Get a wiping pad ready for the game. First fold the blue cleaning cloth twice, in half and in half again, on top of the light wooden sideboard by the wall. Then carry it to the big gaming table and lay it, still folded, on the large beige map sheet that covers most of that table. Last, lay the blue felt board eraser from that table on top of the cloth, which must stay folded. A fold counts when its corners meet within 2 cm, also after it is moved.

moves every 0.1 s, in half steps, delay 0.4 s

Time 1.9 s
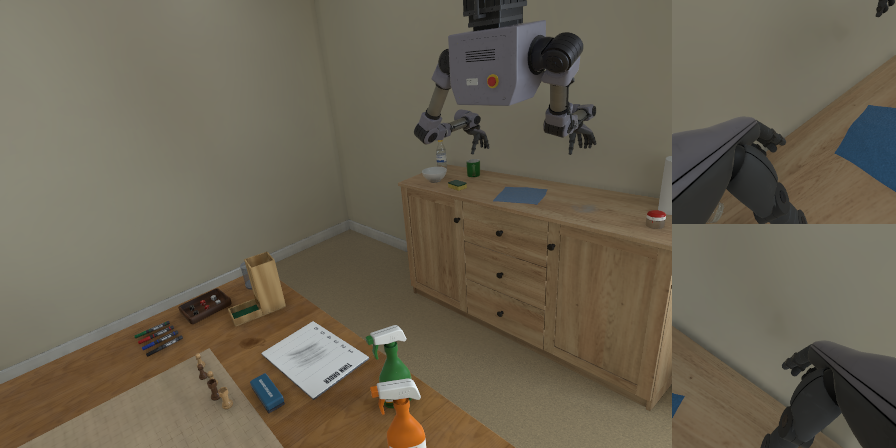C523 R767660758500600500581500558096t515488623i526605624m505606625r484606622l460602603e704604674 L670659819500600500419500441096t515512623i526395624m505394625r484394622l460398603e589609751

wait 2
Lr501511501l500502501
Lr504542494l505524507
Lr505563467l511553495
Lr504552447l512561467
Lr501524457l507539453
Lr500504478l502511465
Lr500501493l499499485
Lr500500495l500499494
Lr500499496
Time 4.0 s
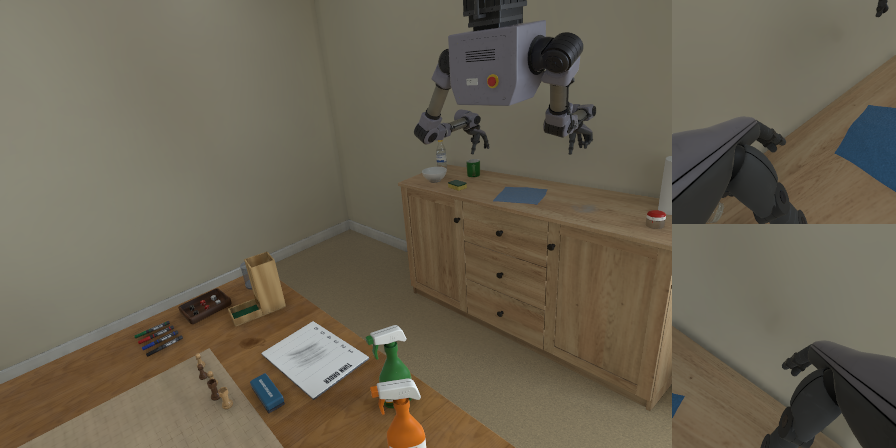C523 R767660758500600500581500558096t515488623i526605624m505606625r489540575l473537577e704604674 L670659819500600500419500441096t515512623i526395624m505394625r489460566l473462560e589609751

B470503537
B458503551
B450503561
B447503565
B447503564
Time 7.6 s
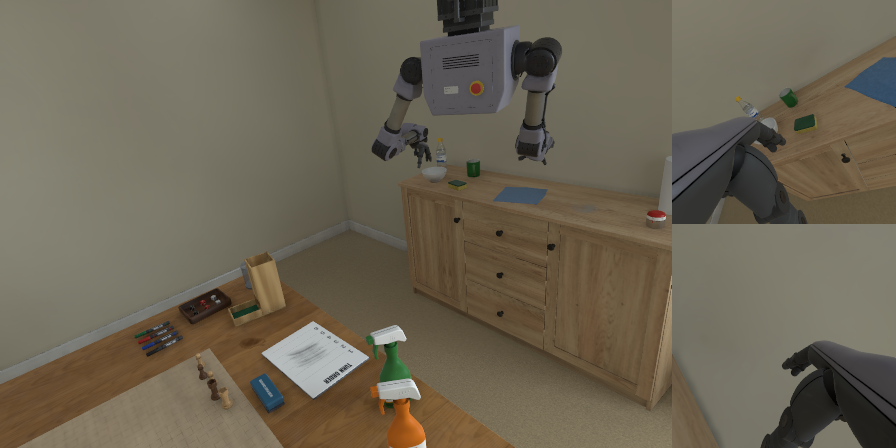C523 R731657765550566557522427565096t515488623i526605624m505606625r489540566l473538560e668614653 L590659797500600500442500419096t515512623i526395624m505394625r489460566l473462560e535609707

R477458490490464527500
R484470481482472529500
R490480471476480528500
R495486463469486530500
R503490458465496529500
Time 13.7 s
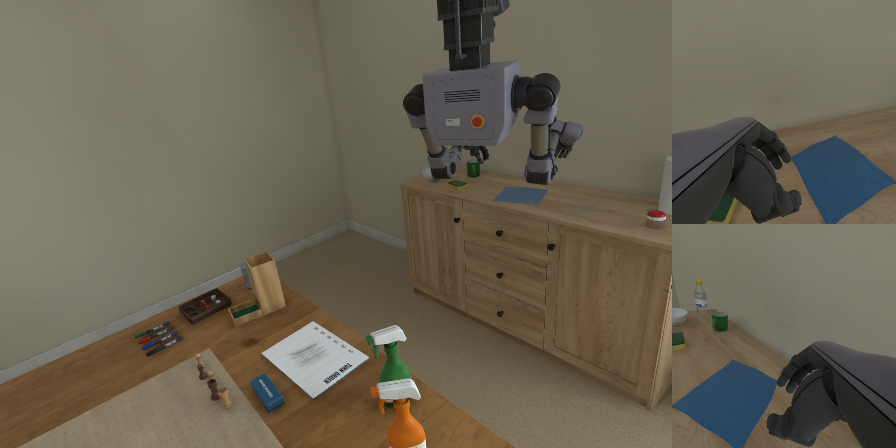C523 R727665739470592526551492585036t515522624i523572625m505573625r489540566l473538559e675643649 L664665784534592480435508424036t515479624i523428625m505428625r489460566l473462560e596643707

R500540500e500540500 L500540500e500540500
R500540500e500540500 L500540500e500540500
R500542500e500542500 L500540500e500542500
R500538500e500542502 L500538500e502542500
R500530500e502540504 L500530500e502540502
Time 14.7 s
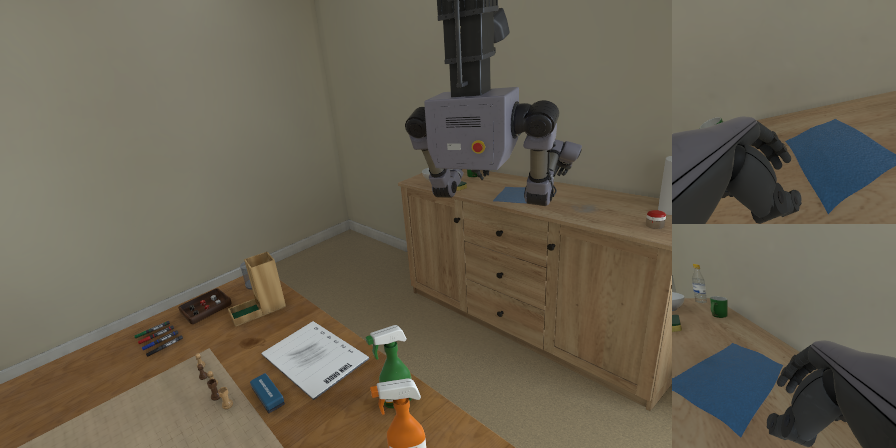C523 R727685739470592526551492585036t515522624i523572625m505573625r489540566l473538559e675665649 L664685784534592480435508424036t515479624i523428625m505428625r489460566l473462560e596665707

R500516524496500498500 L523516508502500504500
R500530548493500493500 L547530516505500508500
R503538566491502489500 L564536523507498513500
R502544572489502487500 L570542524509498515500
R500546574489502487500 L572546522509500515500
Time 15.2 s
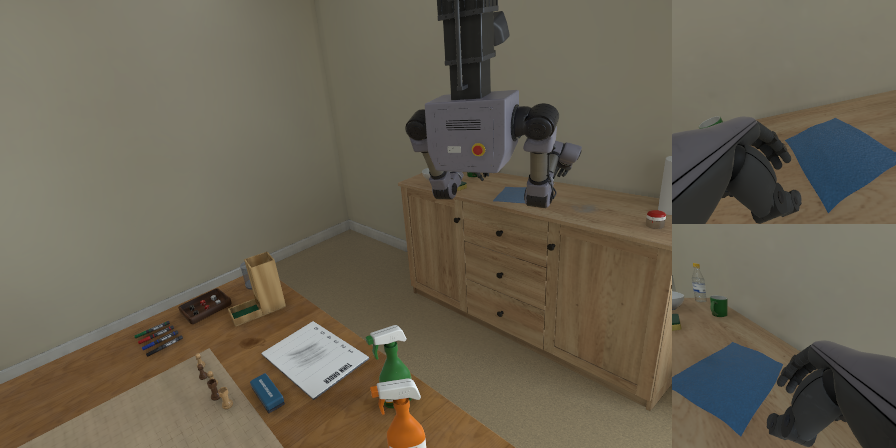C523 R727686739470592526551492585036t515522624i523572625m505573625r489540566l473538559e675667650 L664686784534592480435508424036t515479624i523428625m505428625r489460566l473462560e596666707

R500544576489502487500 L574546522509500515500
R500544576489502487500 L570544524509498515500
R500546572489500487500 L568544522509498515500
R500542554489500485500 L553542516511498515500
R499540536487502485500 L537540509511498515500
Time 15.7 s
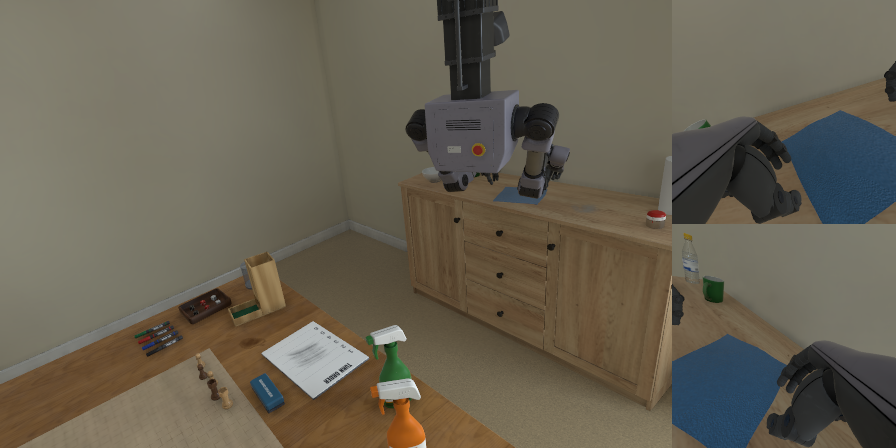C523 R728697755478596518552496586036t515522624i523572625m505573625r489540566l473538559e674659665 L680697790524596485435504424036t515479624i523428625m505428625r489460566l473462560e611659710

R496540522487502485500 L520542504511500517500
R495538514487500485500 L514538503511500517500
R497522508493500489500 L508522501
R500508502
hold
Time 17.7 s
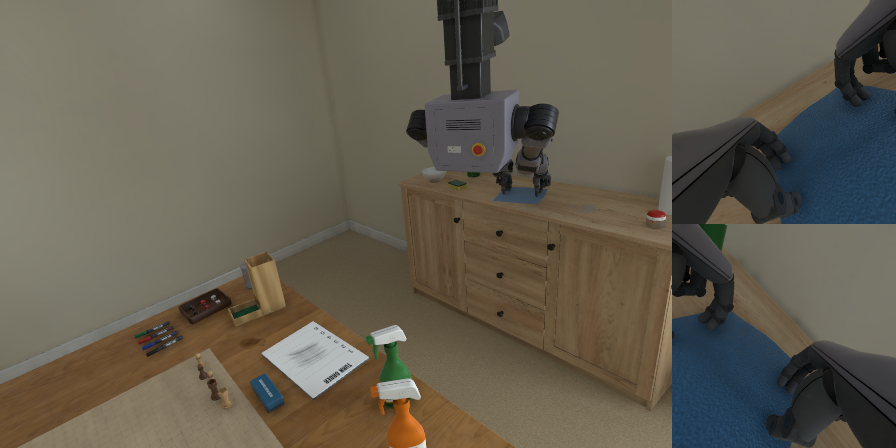C523 R728715773497600501552500585037t515520624i523572625m505572624r489540566l473538559e680641684 L697715796503600498435500424037t515480624i523429625m505429624r489460566l473462560e628640722

Rt503533489i499484496m500485495l500500497 Lt500490499i499510500m500509500
R496506496t503528489i499485496m500485495r500500497 Lt500493499i500504500m500505500
R498504496t502518492i499488496m500489496r500500497l500500498 Lt501494500i500504500m500504500
R498506496t501510496m500493498l500500498 L494510496t501496500i500502500
Rt501510496i499490497m500493498r500500497l500500498
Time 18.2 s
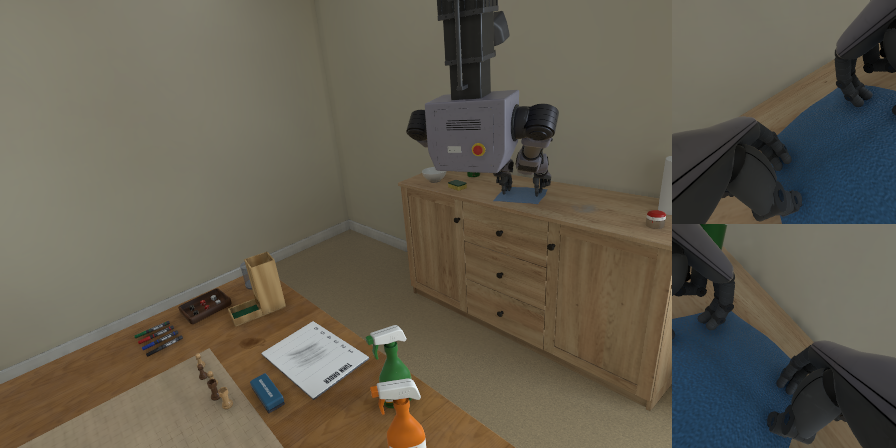C523 R728715773497600501552500585025t515528624i522569625m505568624r489540565l473538558e680641684 L697714796502600498435500424033t515479625i522431625m505431625r489460566l473462560e628639723

R498508496t501509497r500500497l500500498 Lt500495500
Rt501507498i499491498m500494499l500501498 L496510496t501489497i500505498m500504498r500500499l500500499
Rt500504499i499493498m500496499r500501497l500501498 Lt502479493i499510497m500510496r500500497l500500497
Rt500501501i500495499m500498500l500501498 Lt503477492i499511497m500511496
Rt499497502i500497500m500499500l500501498 Lt501487495i499507498m500506498r500500497
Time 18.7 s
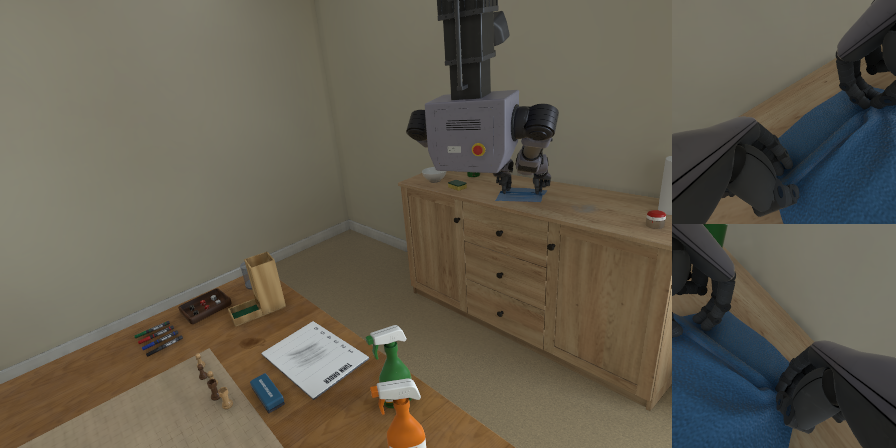C523 R728715772497600502552500585000t517548618i522560623m505556622r489540561l473538555e680641684 L696715796502600498435500424019t515472624i522438625m505438625r489460566l473462560e628639722

Rt499494503i500498500m500501501r500501499 Lt501494498i500504499m500502500r500500497l500500498
R499510494t499493503i500499500r500502499l500501499 Lt500498500i500503500m500501501l500500498
Rt499493503m500502501r500501500l500501501 Lt500501501i500501500m500500501r500500497l500500498
Rt499493503i500501501r500500502l500500502 Lt500502501m500499501r500499497l500500498
Rt499494502r500499504l500499503 Lt500503502i500500501l500499498
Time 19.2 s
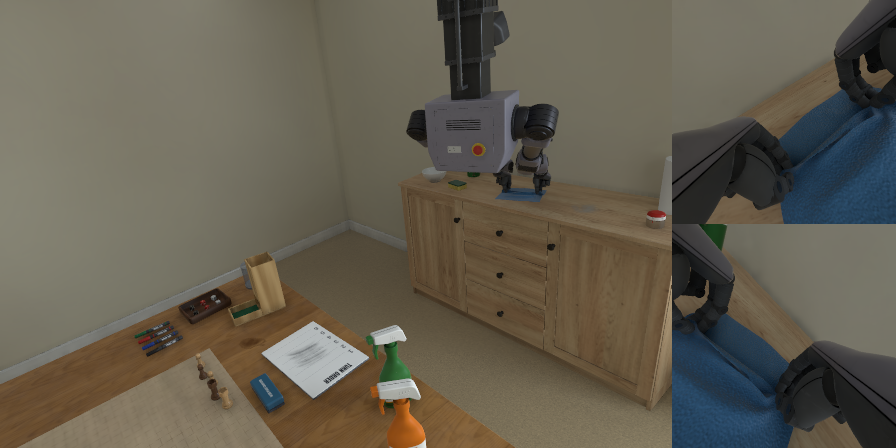C523 R728715773497600502552500585000t517547619i522559624m505556623r488541557l473539552e680641684 L697715796502600498435500424000t516458621i521444623m505446622r489460563l473462557e628639723

R497508492t499495501i500502501m500503501 L496504496t499503501i500499501m500498501
R497500492t499494501i500504501m500504501r500499504l500499503 L494498496t499505501i500496501m500496501r500501502l500500501
R497496494t499493502i500504501m500505502r500499505l500499504 L494494496t499506501i501494501m500494501r500501506l500501505
R498496496t500491501i501507500m500508501r500499505l500499505 L498494498t500509501i501491500m500491501
Rt500489501i501510501m500510501r500499504 L502494500t500511501i501490501m500489501r500500505l500500504
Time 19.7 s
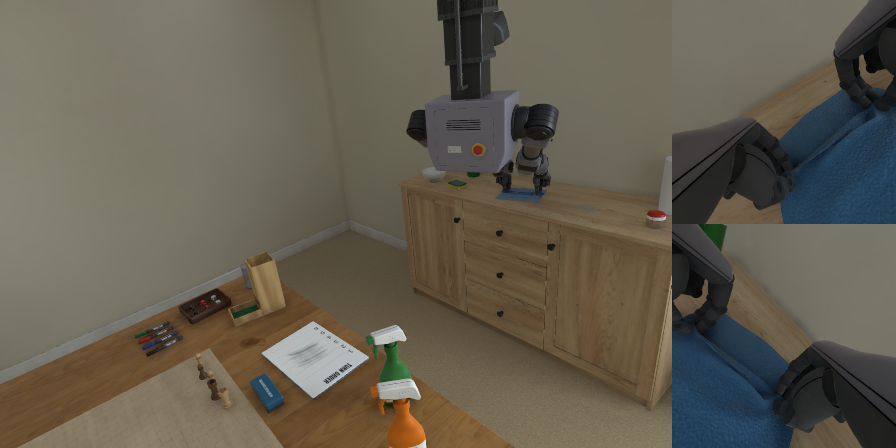C523 R728715773498600502552499585002t516540623i521557624m505557624r488542558l472539553e680640685 L697715796502600498435500424000t516460622i521445624m505446623r488459558l473462554e628639722

Rt500488500i501511500m500511500 Lt500512501i501488501m500488501r500500503l500500502
Rt500488500i501511500m500511500 Lt500512500i501488500m500488500
Rt500488500i501511500m500511500 Lt500512500i501489500m500489500
Rt500491500i501509500m500509500 Lt500510500i501491500m500490500
Lm500494500
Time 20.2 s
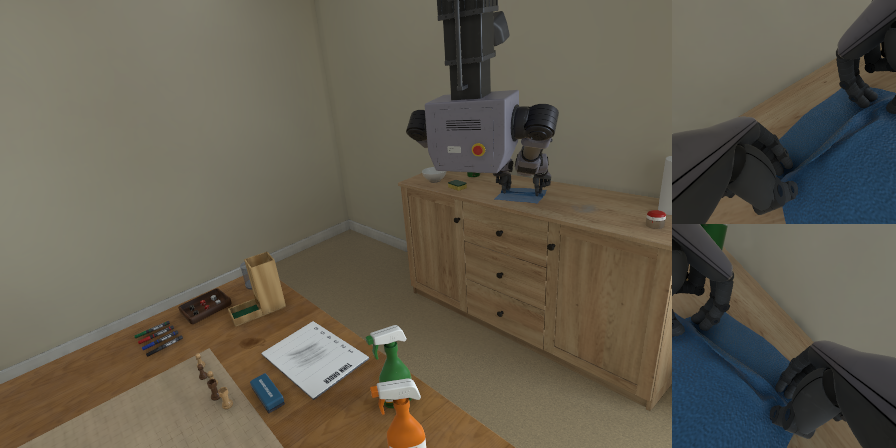C523 R728714772497600501552500585022t515529624i522566625m505566625r489540565l473538559e679642684 L696714795502600498435500424020t515470624i522436625m505436625r489460564l473463558e628641721

Ri500502500
hold
hold
hold
hold
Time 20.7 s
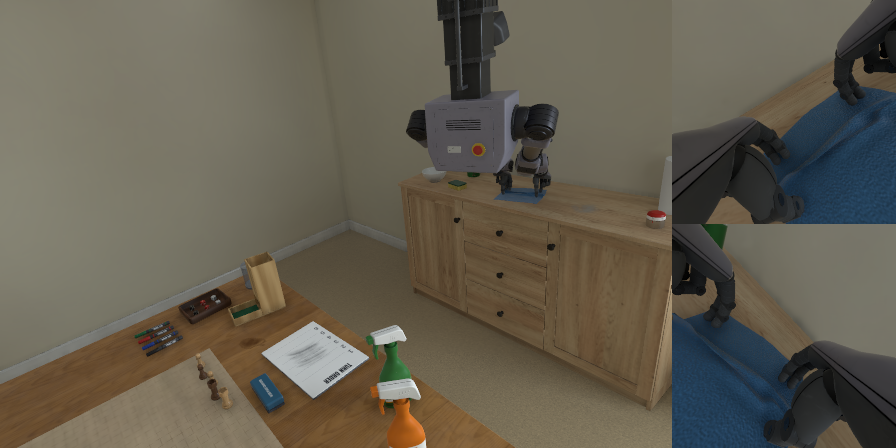C523 R728714772497600501552500585053t515513624i524581625m505581625r489540566l473538559e679642684 L696714795502600498435500424052t515486624i523420626m505419625r489460566l473463559e628641721

hold
hold
hold
R502500502 L502502502
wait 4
R500502500
R500504500 L500502500
R500506500 L500506500
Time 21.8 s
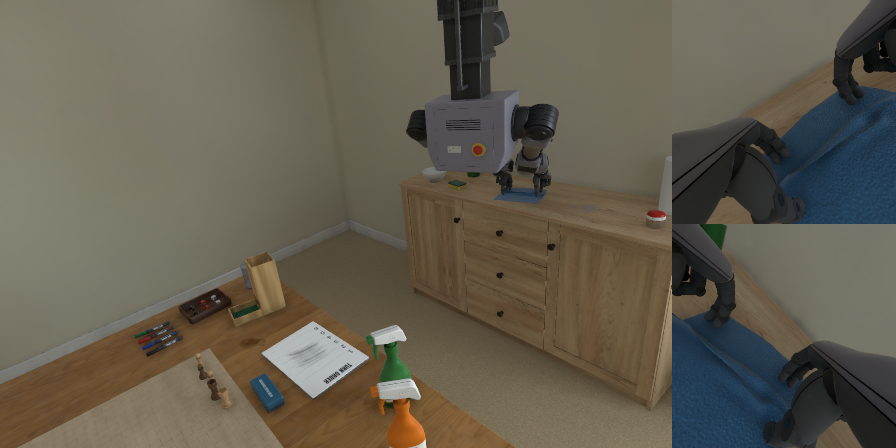C523 R728714772497600501552500585054t515513624i524581625m505581625r489540566l473538559e679641684 L696714796502600498435500424053t515487624i524419626m505419625r489460566l473463559e628640722

R500508498 L500508500
R500510498 L500508500
L498510498i500499500
hold
Rm500503501 Lm500498501
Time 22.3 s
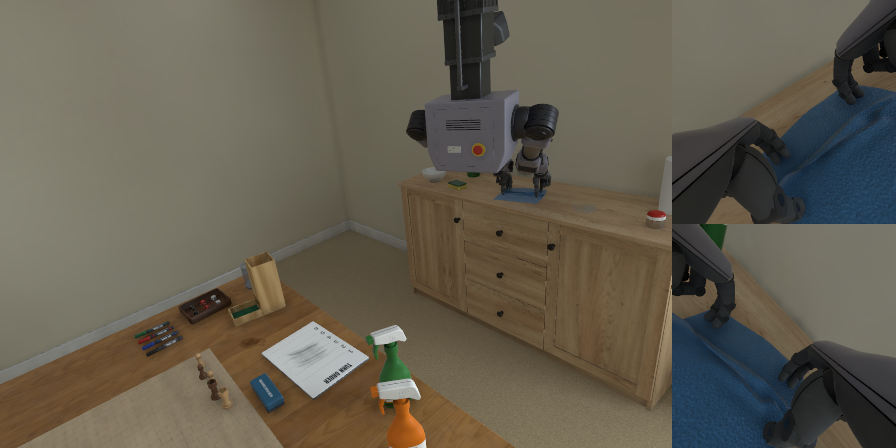C523 R728714772497600502552500585054t515513624i524581625m505581625r489540566l473538559e679641684 L696714796502600498435500424053t515487624i524419626m505419625r489460566l473463559e628640722

Rt500502500i500499500m500501501 Lt500498500i500501500m500500501
R496508496t500506500i500496500m500497501 Lt500494500i500505500m500504501
Ri500495500m500496501
R497508494i500495500m500496500 Li500505500m500505500
Rt500505500i500495500m500495500 Lt500495500i499506500m500505500
Ri500495500m500495500 Li499506500m500505500
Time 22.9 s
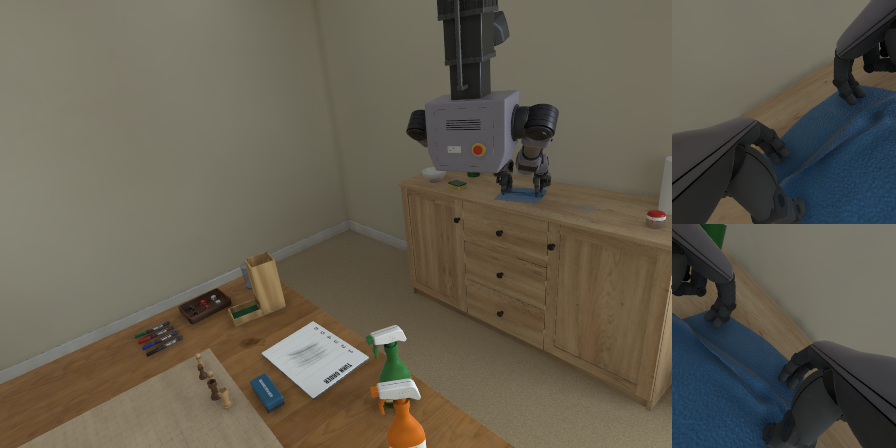C523 R729715773498600502552500585054t515511624i524581625m505579625r489540566l473538559e680640685 L697715796502600498435500424053t515489624i523420626m505420625r489460566l473463559e628639723

Rt500504500i500495500 Lt500495500i499506500m500504500
R496510496t500504500i499495500m500496500 L495512494t500495500i499506500m500504500
Rt500505500i499495500m500496500 Lt501495500i499506500m500504501
Ri499494500m500496501 L495510494t501495500i499507500m500504501
Rt500505500i499494500m500496501 Lt501494500i499507499m500505500
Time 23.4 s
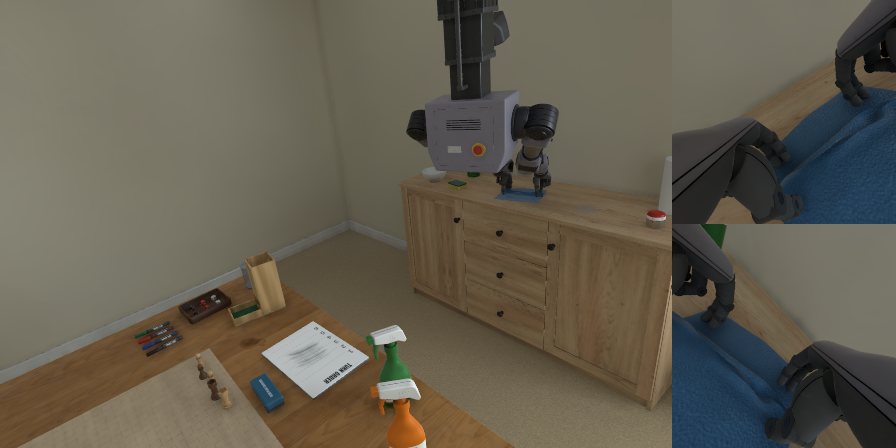C523 R729715773498600502552500585041t515517624i523573625m505573625r489540566l473538559e680641684 L697715796502600498435500424041t514483624i523428626m505427625r489460566l473463559e629639723

Rt500505500i499494500m500496500 Lt500495500i499507500m500505500
Rt500506500i499494500m500495500 Lt500494500i499507500m500505500
Ri499494500m500495500 Lt500494500i499506500m500505500
R497510494t501506499i499493499m500495500 L495512494t500494500i499507499m500505500
Rt501506499i499493499m500495500 Lt500494500i499507499m500505500
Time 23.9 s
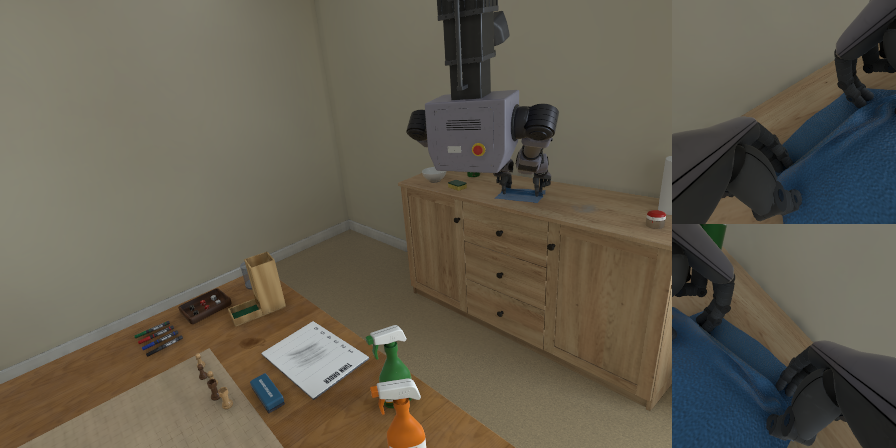C523 R729714773498600502552500585030t515521625i522566626m505567625r489540566l473538559e680640685 L697714796502600498435500424028t515478625i522437626m505434625r489460566l473463559e628639723

Rt501506500i499494500m500495500 Lt500493499i499506499m500505500
Ri500495500m500496500 Lt500493500i500505500m500505500
Rt500504500i500495500m500496500 L494510496t500498500i500504500m500505500
Rt500505500i499494499m500496500 Li500505499m500505500
Rt500506500i499494499m500496500 Lm500505500
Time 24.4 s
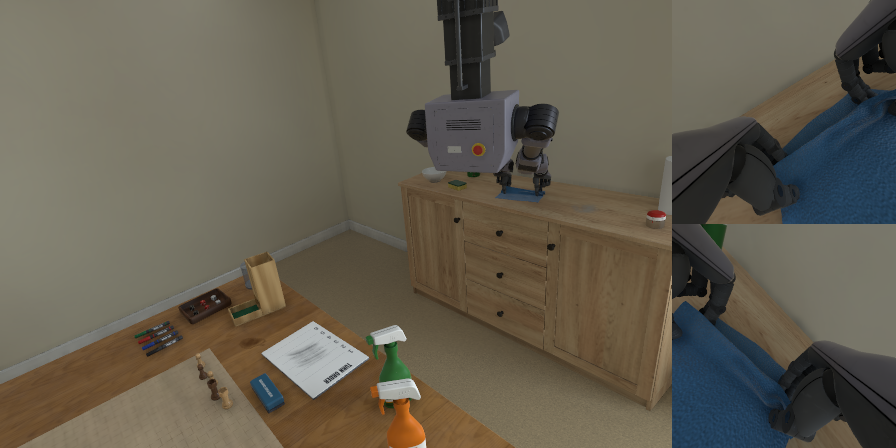C523 R729715773497600502552500585015t515528624i521557625m505559625r489540566l473538559e680640685 L697714796502600498435500424013t515472625i521446625m505441625r489460566l473463559e629639723

Rm500496500 Lm500505500
Rt500506500i500497499m500496500 Lm500505500
Rt500501499m500495500 Lt501489497i500503499m500503498r500500499
Rt500501499m500495500 Lt503476492i499509496m500507495r500500497l500500498
Rt501513496i500495498m500497498r500500499 Lt504466486i499515493m500512492
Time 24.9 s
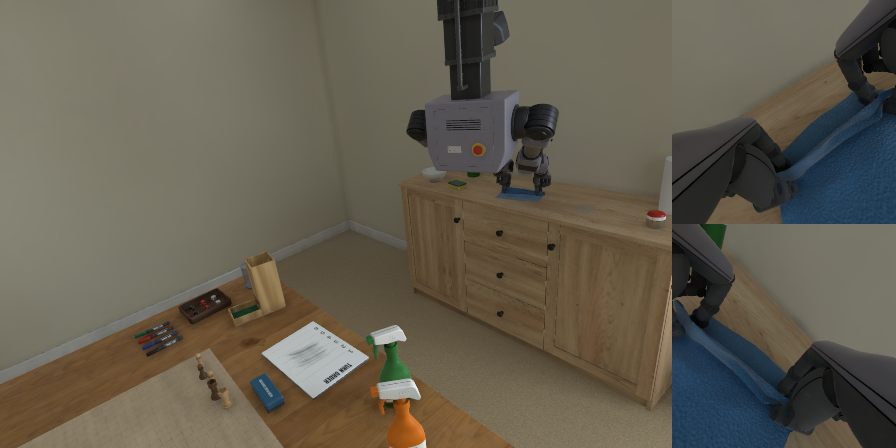C523 R729714773497600501552500585004t515533625i521549625m505553625r489540566l473538559e680640685 L697714796502600498435500424003t515469625i520453625m505449625r489460566l473463559e629639723

R499508494t502525492i499489496m500493495r500500497l500500498 L496510496t504467485i499516492r500500497l500500497
Rt504536484i499484492m500489491 Lr500500497
R498508496r500500497l500500497 Lt505468485i499517492l500500498
Rr500500497 Lm500512493r500500497l500500498
Rl500500498 Lr500499497l500500498
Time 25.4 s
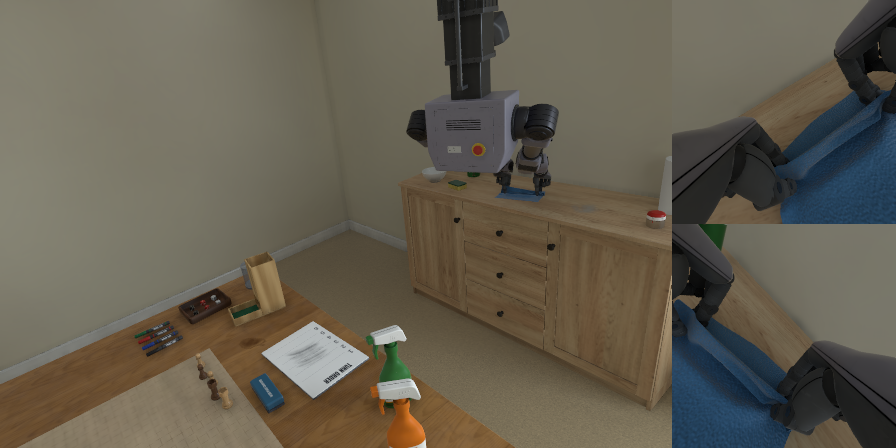C523 R729715773497600501552500585000t515534624i521549625m505548625r489540565l473538559e680640685 L697715796502600498435500424000t514465624i520452625m505454623r489460563l473463558e628639723

Rr500500497l500500498 Li499518491l500499498
Rr500501497l500500498 Lt505468485r500499497l500499498
Rl500501498 Lr500499498l500499498
Rr500501498l500501498 Ll500499498
Rr500501498l500501498 Lr500499499
Rl500501498 Lr500499499l500499499
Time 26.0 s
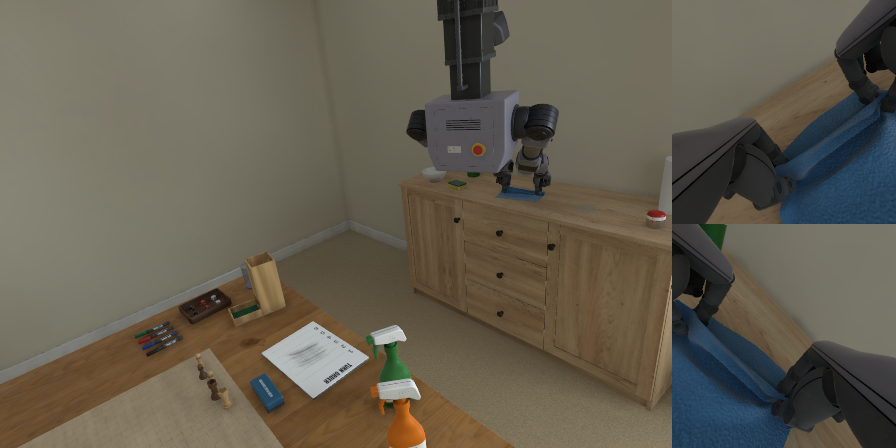C523 R728715773497600501552500585000t515537624i521550625m505549624r489540560l473538555e680640685 L697715796502600498435500424000t514464624i520452625m505454624r488459558l473462554e629639723

Rr500501499 Ll500499499
Rr500501499l500501499
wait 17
Rt503526489i499488495m500493495r500500501l500500501
Rt501504497i501507500m500510500r500499505l500499504
Rt500482500i502522501m500522501l500500506
Rt500476500i503528500m500527501r500497507l501498506
Rt500476501i503529500m500522501r500498507l500498505
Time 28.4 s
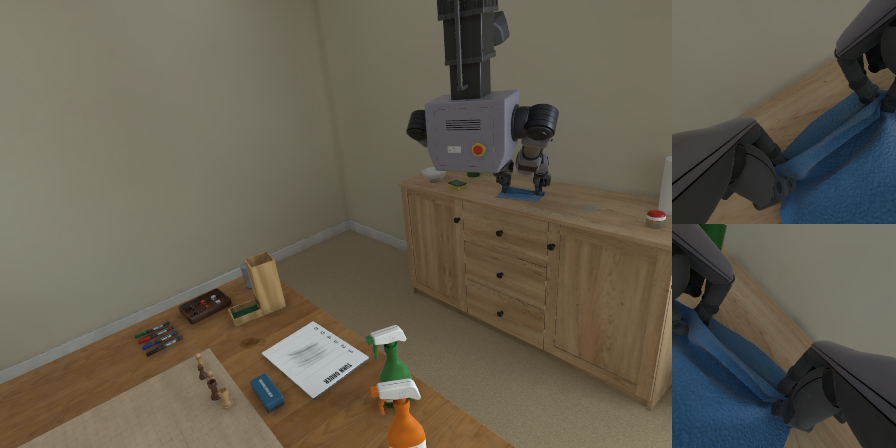C523 R728715773497600502552500585000t515537624i521550625m505549624r488543556l472540551e680640685 L697715796502600498435500424000t515464624i520452625m505454624r488457556l472460551e628639723

Rt500484500i502524498m500516500r500499505
Rt500490499i502517498m500511500
Rt499493500i501506500m500509501
Rt499496500i500496501
Rt500504501i500495502m500502501
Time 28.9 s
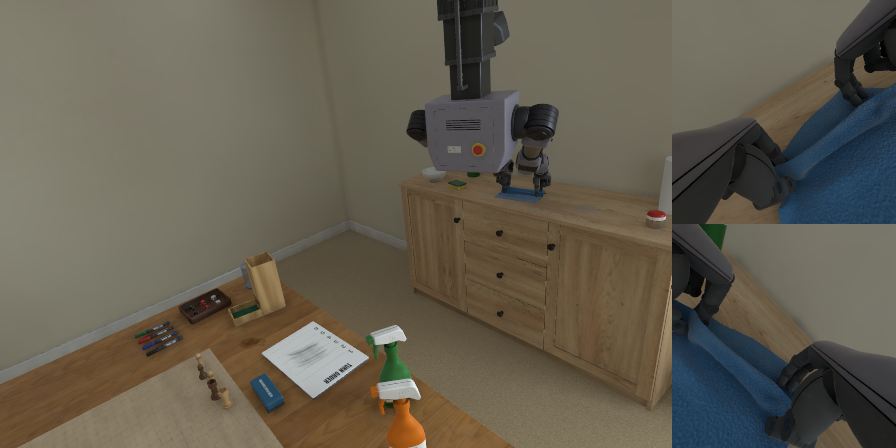C523 R729715773497600502552500585046t515516624i523577625m505576624r489540565l473538559e680641684 L697715796502600498435500424000t515464624i520452625m505454624r488457556l472460551e628639723

Rt501518499i499491501m500494500r500500498l500501498
Rt502530496i499488500m500488499r500500497l500500497
Rt502532494i499486499m500486498
Rt501520495i499488498m500489498r500500497l500500498
Rt500505499i499492499m500493499r500500497l500500498
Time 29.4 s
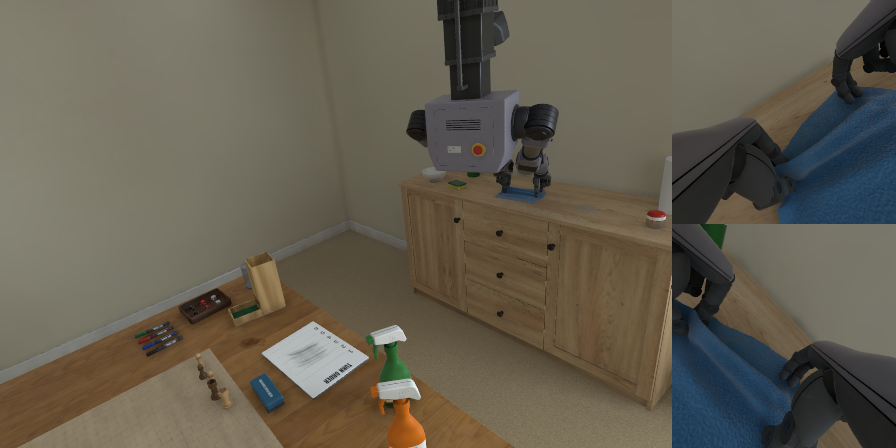C523 R729715773498600502552500585059t515510624i524583625m505583624r489540566l473537560e680641684 L697715796502600498435500424000t515464624i520452625m505454624r488457556l472460551e628639723

Rt499495503i500497500m500497501l500500498
Rt499492504i500500501r500500497l500500498
Rt499492503m500501502l500500498
Rm500500501r500501498l500501498
Rt500496501m500500501r500502499l500501499
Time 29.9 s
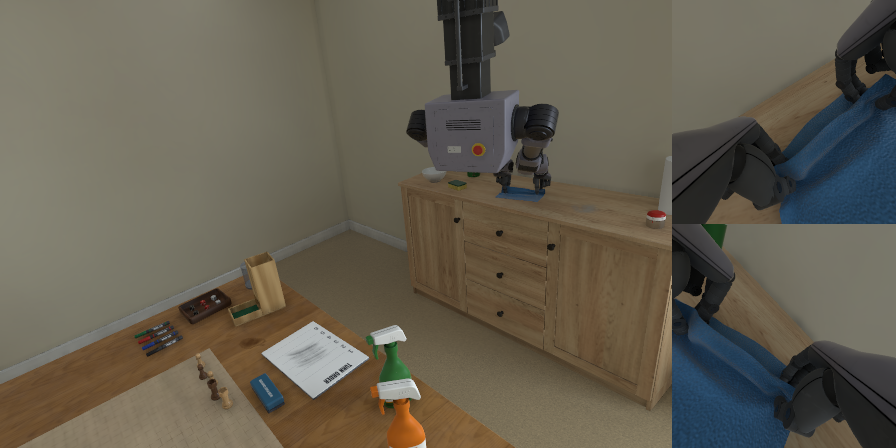C523 R729715773497600502552500585011t517541619i522568624m505566622r489540561l473538556e680641684 L697715796502600498435500424000t515464624i520452625m505454624r488457556l472460551e628639723

Rr500501501l500501501
Rt500496501i500502501m500502501r500500502
Rt499489502i501508502m500509502r500499504l500500503
Rt499479501i501516501m500518501r500499505l500499504
Rt499476501i502519500m500520501r500499505l500499504
Rt500479500i502516499m500517500r500500504l500499503
Rt500485499i501511499m500513500r500500502
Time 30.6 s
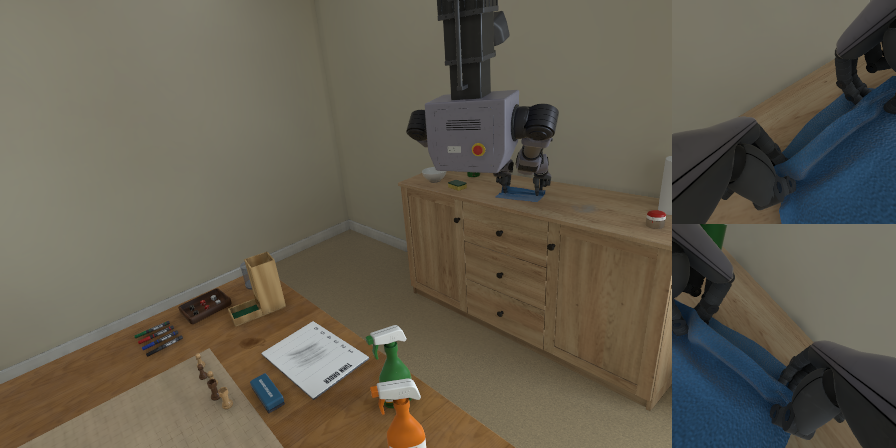C523 R729715773498600502552500585021t516532623i522568625m505566624r488541560l473539554e680640684 L697715796502600498435500424000t515464624i520452625m505454624r488457556l472460551e628639723

Rt500490499i500503500m500510500l500500501
Ri500499500m500508500
Rm500505501
Rt500507501i500496501m500498501r500500499
Rt500514501i500495501m500494501r500500497l500500498
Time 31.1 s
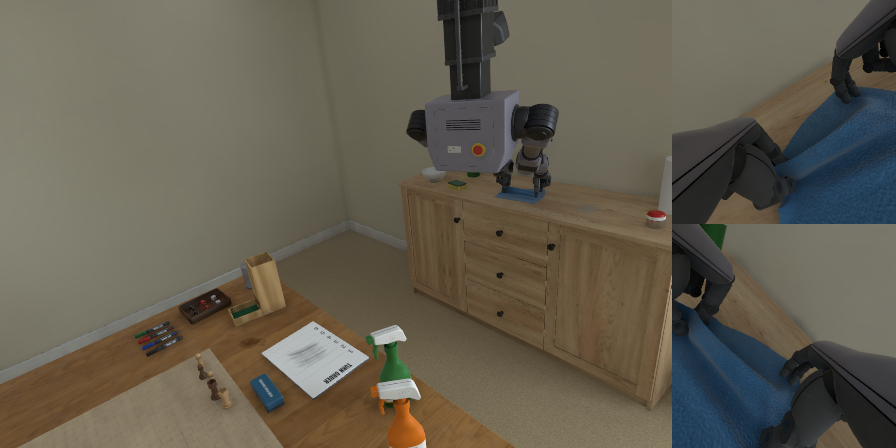C523 R728715773498600502552500585069t515504624i524590625m505587624r489540566l473537559e680641684 L697715796502600498435500424000t515464624i520452625m505454624r488457556l472460551e628639723

Rt500518500i500493500m500492500
Rt501514500m500494500r500500497l500500497
Ri500496500m500495500r500500497
Rt500505500i500496500m500496501l500500498
Rt500502500r500500497l500500498
Ri500497500r500501498
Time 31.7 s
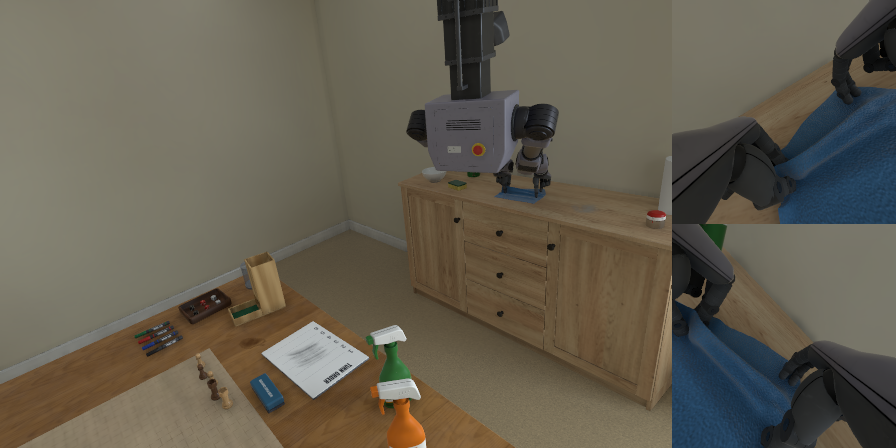C523 R728715773498600502552500585059t515510625i524584626m505584625r489540564l473538558e680641684 L697715796502600498435500424000t515464624i520452625m505454624r488457556l472460551e628639723

Ri500498500m500498500r500501499l500501499
Rt500510498i500494499m500494499r500501501
Rt501521495i499488498m500488497r500500501
R498510496t502532491i499483497m500484496r500501499l500501499
R498508496t502526492i499485497m500486496r500501497l500501498
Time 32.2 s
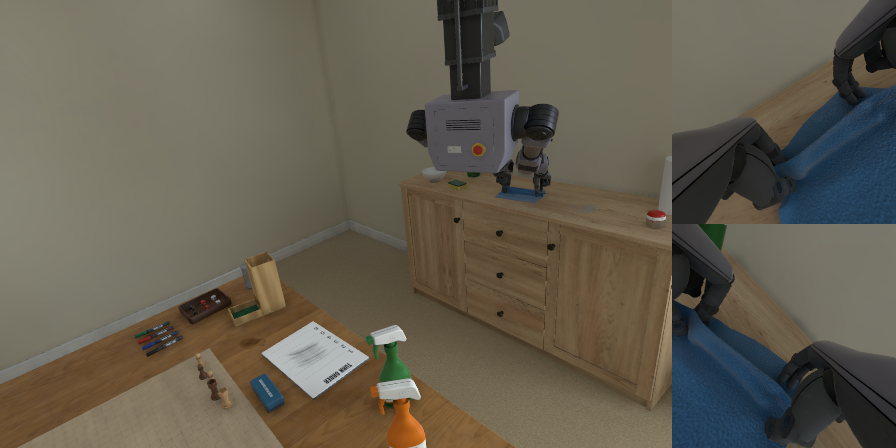C523 R729714773497600502552500585047t515517624i523579625m505578625r489540559l473538555e680640685 L697715796502600498435500424000t515464624i520452625m505454624r488457556l472460551e628639723

Rt502517494i499488497m500489497
R498506496t501509498i499491499m500492499r500501498l500501498
R498508496t501508498i499491498m500493499r500501498l500501498
Rt501510497i499490498m500492499
Rt501512495i499488497m500491498
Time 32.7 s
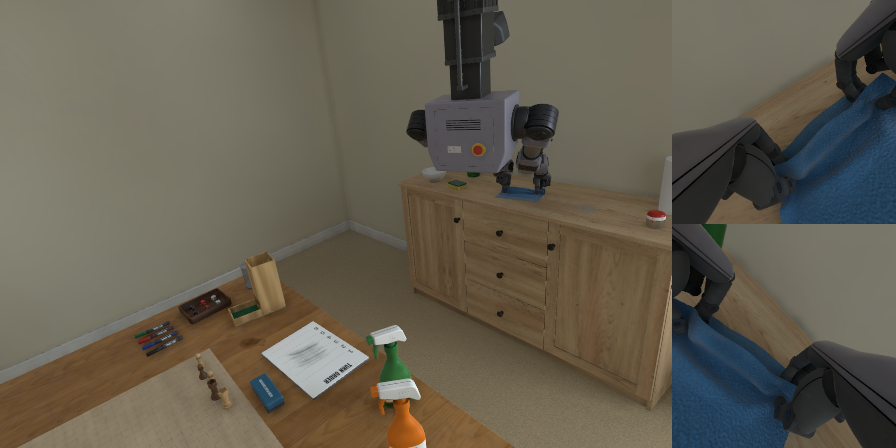C523 R729715773497600502552500585002t517545617i522562622m505562621r488542559l473539553e680640685 L697715796502600498435500424000t515464624i520452625m505454624r488457556l472460551e628639723

Rt502513495m500491497
Rt502515493i499487496m500490496
R497512494t502516493i499486496m500490496
Ri499486495m500489495
Rt502517492i499486495
Rt502519492i499486495m500489495
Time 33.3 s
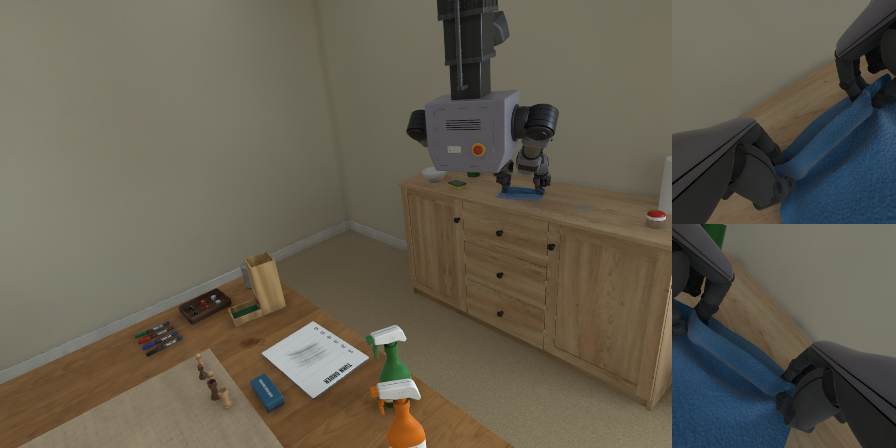C523 R729715773498600502552499585000t517546619i522559624m505556623r488543556l472540551e680640685 L697715796502600498435500424000t515464624i520452625m505454624r488457556l472460551e628639723

hold
R497510492t502519491i499485494
Rt502520490i499484494m500488494
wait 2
Rm500487494
R498502498500500500500
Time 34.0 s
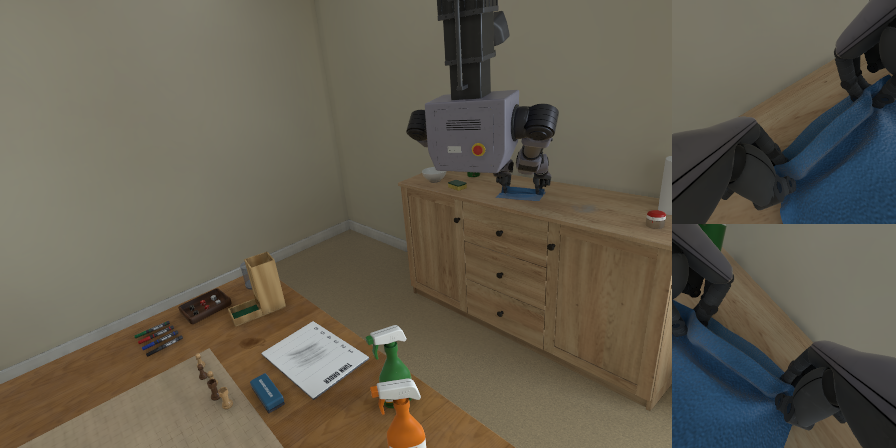C523 R729715773498600502552499585000t516546620i521558625m505555624r488543556l472540551e680640685 L697715796502600498435500424000t515464624i520452625m505454624r488457556l472460551e628639723

R498500496i499483493m500487493
R497498494498500502500t503521489
Rt502517492i499486494m500490494r500499501l500500501
Rt500504499i500495498m500498498r500498504l500499504
R500500498t499489503i500504500m500507501r500498506l501497507
Rt499484503i501506500m500510501r500497507l501498507
Rt499482503i501507500m500510501r500499507
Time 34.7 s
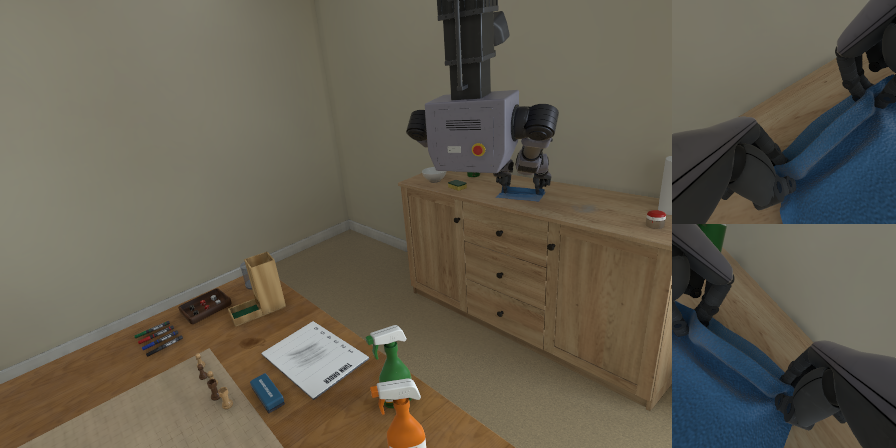C523 R728714772497600502552500585000t516546621i521558625m505554624r488543556l472540551e680641684 L697715796502600498435500424000t515464624i520452625m505454624r488457556l472460551e629639723

Rt499490502i500504501m500505501
Rt500497501i500501500l500500501
Rt500501500
R496502496
R495502492
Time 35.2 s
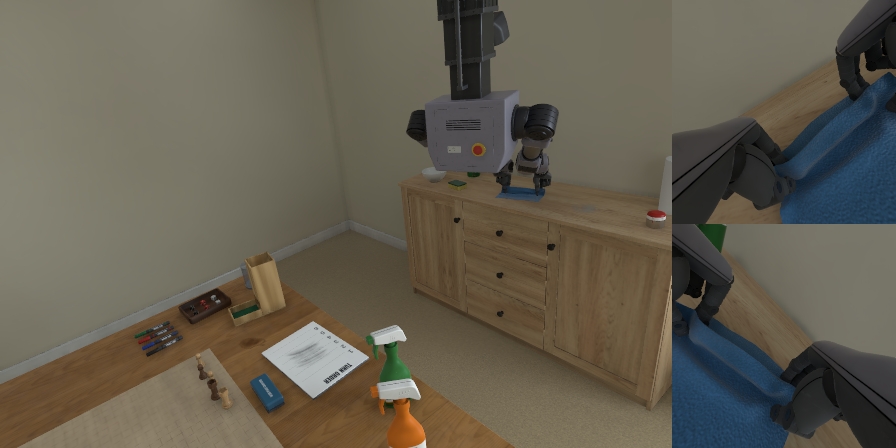C523 R729714772497600501552500585019t515530624i522564625m505564625r489540565l473538559e679641684 L697715796502600498435500424000t515464624i520452625m505454624r488457556l472460551e629639723

R495502492
R496500496
hold
hold
hold
hold
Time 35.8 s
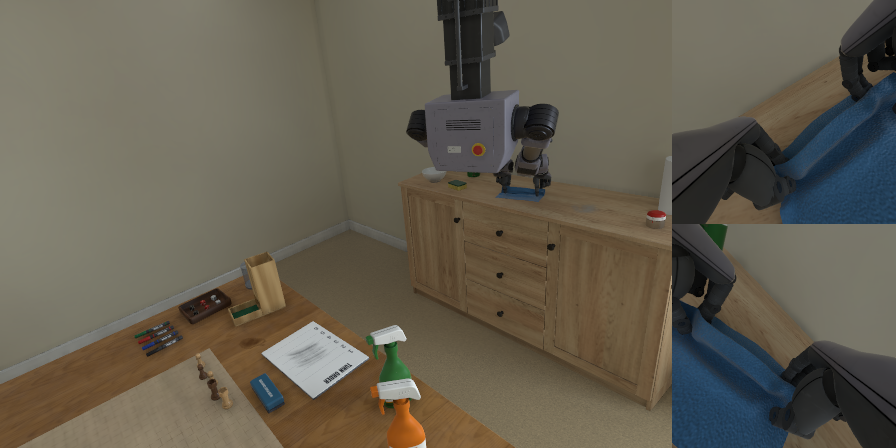C523 R728714771497600502552500585020t515530624i522564625m505564626r489540566l473538559e678643683 L697715796502600498435500424000t515464624i520452625m505454624r488457556l472460551e629639723

hold
R498502500
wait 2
R498500498
R498502498
R498506498
R500508498
R498508498
Rm500501500
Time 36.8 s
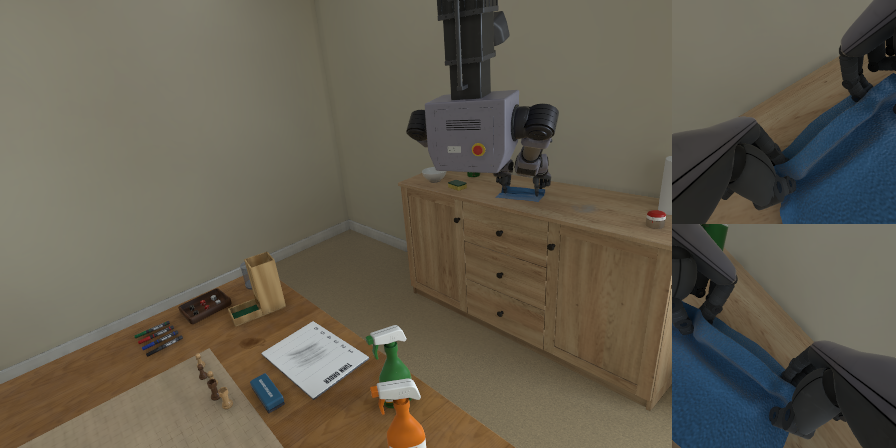C523 R728714771497600502552500585020t515530624i522564625m505564626r489540566l473538559e678643683 L697715796502600498435500424000t515464624i520452625m505454624r488457556l472460551e629639723

R498508496m500501500
Rt500504500i500497500m500497500
Rt500505500i500496500m500496501
Ri500496500
Rt500505500i500495500m500496500
Rt500505500i500495500m500496500
R496508496i500495500m500496500
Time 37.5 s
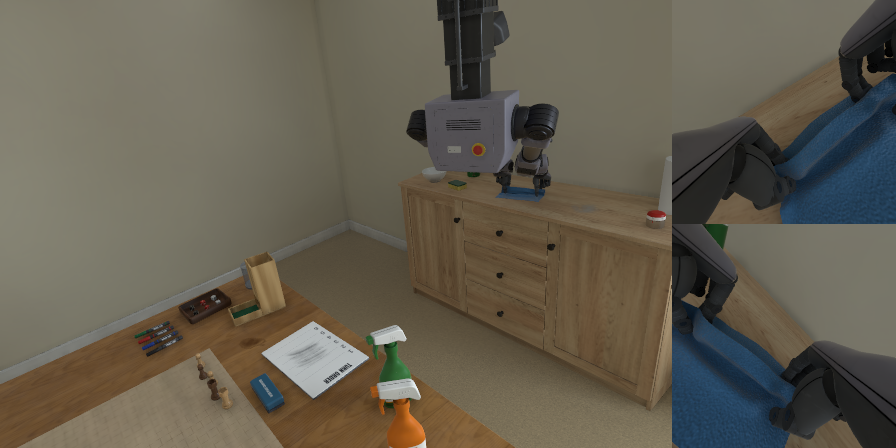C523 R728715771497600502552500585019t515530624i522563625m505563625r489540566l473538559e678643683 L697715796502600498435500424000t515464624i520452625m505454624r488457556l472460551e628639723

Rt500505500i500495500m500496501
Rt500505500i500495500m500496501
Rt500506500i499495500m500496500
Rt500506499i499494499m500495500
Rt500503499i499494498m500495500
